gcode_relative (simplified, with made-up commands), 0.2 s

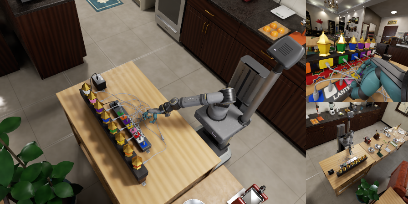R 565 -157 142, 61 20 -76, 47 -87 15, 14, tips 14 20 91, 14 58 92, 5 36 62. Base. Camera 1063 494 1444, -38 -47 -80, -82 57 5

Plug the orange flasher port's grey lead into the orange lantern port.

G91 G1 X-14.4 Y10.7 Z-3.9 A2.2 B1.1 C7.8 S14.0
